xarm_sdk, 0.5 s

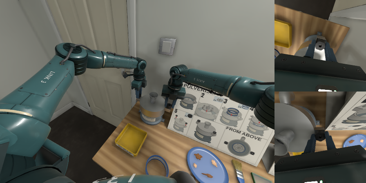R 557 15 157, 0 0 -100, 11 -99 0, 28. L 579 215 157, 0 0 -100, 100 -6 0, 28. Base. Camera 110 33 562, 74 30 -60, 38 -92 0
right.set_servo_cartesian([557.4, 15.3, 157.2, -179.8, 0.1, 6.1])
right.set_gripper_position(218)
left.set_servo_cartesian([579.0, 215.0, 156.5, 180.0, -0.1, 86.5])
left.set_gripper_position(218)
base.move(0.0, 0.0, 0.0)

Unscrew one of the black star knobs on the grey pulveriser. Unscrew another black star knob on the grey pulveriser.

right.set_servo_cartesian([558.2, 15.6, 158.1, -179.9, -0.6, 34.0])
right.set_gripper_position(0)
left.set_servo_cartesian([579.0, 215.1, 156.5, 180.0, 0.5, 114.2])
left.set_gripper_position(0)
base.move(-0.2, 0.0, 0.0)
